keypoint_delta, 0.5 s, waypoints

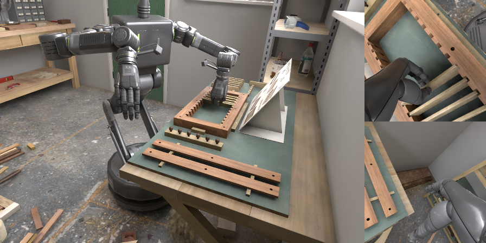R -140 347 734, 0 100 0, 20 0 -98, 96, tips 15 -12 123, 21 106 124, 4 106 125, -13 107 122, -28 104 102. L 207 499 1175, 22 85 47, 38 -52 77, 0, tips 15 -39 123, 23 -55 125, 6 -54 126, -10 -43 56, -22 -42 51. Base. Camera 1333, 2 47 88, 100 -5 0

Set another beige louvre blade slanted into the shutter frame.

R500500499499501501499500501 L501505504500502497503498504t500501500i500500500m500500500r500500500l500500500 B500500500
